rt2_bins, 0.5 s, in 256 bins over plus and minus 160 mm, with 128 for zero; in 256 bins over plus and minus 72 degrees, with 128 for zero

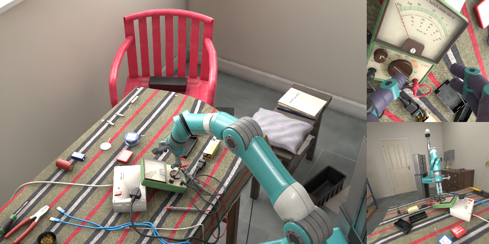R 331 -510 117, 20 -33 -92, 33 -87 38, 49, tips 0 -32 122, 10 31 123, -10 32 123. Camera 571 796 1430, -17 -74 -65, -97 23 -1

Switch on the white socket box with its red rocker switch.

0 211 146 142 129 117 123 133 128 128 128 128 128 128 128 128 128
